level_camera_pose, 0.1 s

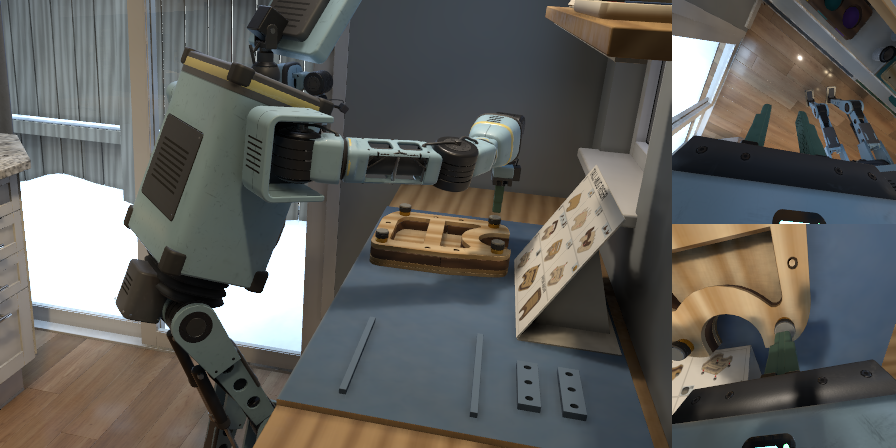R 442 518 1686, 0 100 0, 16 -1 99, 0. L -37 483 2046, 0 100 0, 14 1 -99, 35. Base. Camera 638, 2 33 94, 100 -5 0
R610629672500600500516499599000 L491621762500600500514501401035 B500500500

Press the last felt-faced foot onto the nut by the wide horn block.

R610634672 L491621761
